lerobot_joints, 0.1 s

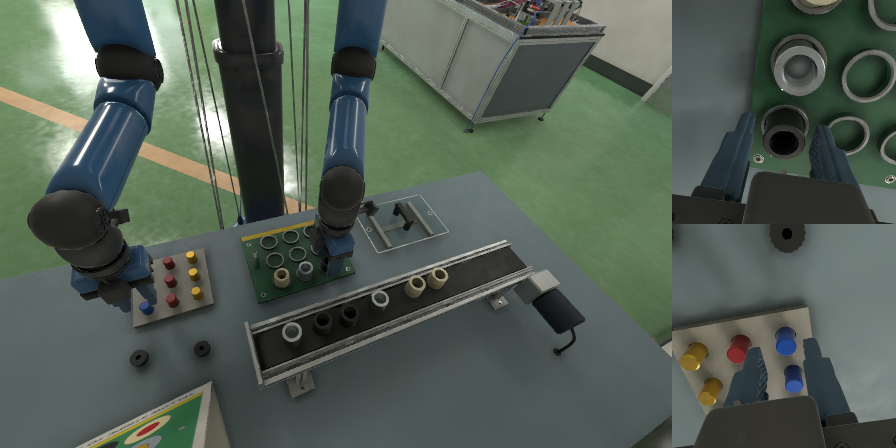R joints 8 1 88 0 -89 -16, 435 -266 65, 0 0 -100, 13 -99 0, 32. L joints -19 -1 85 0 -84 -64, 408 102 40, 1 -1 -100, -99 -13 -1, 46. Torso joints 831. Base. Camera 754 -46 614, -59 26 -76, 26 96 12
{"right_j1.pos": 8.0, "right_j2.pos": 0.9, "right_j3.pos": 87.8, "right_j4.pos": -0.1, "right_j5.pos": -88.8, "right_j6.pos": -15.6, "right_grip.pos": 34, "left_j1.pos": -19.0, "left_j2.pos": -0.7, "left_j3.pos": 84.9, "left_j4.pos": 0.2, "left_j5.pos": -83.8, "left_j6.pos": -63.6, "left_grip.pos": 49, "t1.pos": 830.6, "forward.pos": 0.0, "left.pos": 0.0, "turn_left.pos": 0.0}

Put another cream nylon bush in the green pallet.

{"right_j1.pos": 8.0, "right_j2.pos": 0.9, "right_j3.pos": 87.8, "right_j4.pos": -0.1, "right_j5.pos": -88.8, "right_j6.pos": -15.6, "right_grip.pos": 34, "left_j1.pos": -16.9, "left_j2.pos": -0.9, "left_j3.pos": 89.8, "left_j4.pos": 0.2, "left_j5.pos": -88.5, "left_j6.pos": -65.6, "left_grip.pos": 49, "t1.pos": 830.6, "forward.pos": -0.1, "left.pos": 0.0, "turn_left.pos": 0.0}
